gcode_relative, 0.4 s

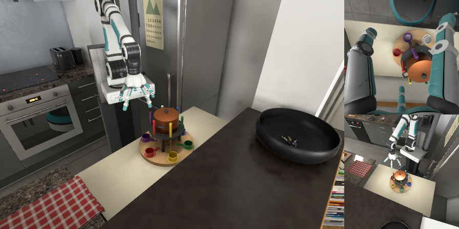R 408 10 331, 0 1 -100, 52 86 1, 158, tips 0 -90 146, 107 -35 135, 53 73 146, -52 72 146, -113 -37 129. Base. Camera 1253 -240 809, -73 40 -55, 47 88 0

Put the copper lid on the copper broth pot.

M2
